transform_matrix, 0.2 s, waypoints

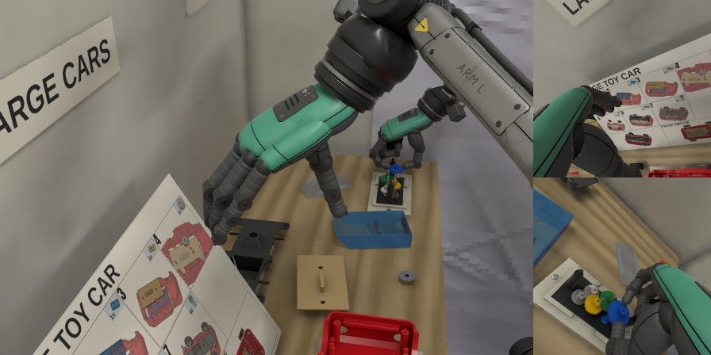R 178 -565 48, 3 0 -100, 97 -26 3, 14, tips 17 26 107, 18 66 109, 6 45 66, -10 42 59, -22 41 54. L 510 -10 339, 0 0 -100, -100 0 0, 96, tips 15 12 123, 21 -106 124, 4 -106 125, -13 -107 122, -28 -104 102. Base. Camera 585 465 654, -12 -86 -50, -99 15 -3
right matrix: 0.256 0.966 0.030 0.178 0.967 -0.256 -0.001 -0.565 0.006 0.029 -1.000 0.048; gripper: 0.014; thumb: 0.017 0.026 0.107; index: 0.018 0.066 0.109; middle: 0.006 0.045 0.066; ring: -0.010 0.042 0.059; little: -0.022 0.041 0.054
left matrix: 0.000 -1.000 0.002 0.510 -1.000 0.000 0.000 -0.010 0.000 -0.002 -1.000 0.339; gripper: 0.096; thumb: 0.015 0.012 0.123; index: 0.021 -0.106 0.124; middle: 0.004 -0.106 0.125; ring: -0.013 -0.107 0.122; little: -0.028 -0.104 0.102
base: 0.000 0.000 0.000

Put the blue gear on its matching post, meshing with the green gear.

right matrix: 0.257 0.966 0.028 0.178 0.966 -0.257 -0.002 -0.565 0.006 0.027 -1.000 0.043; gripper: 0.000; thumb: 0.017 0.028 0.106; index: 0.018 0.061 0.107; ring: -0.010 0.042 0.058; little: -0.021 0.041 0.054
left matrix: 0.000 -1.000 0.002 0.510 -1.000 0.000 0.001 -0.010 -0.001 -0.002 -1.000 0.339
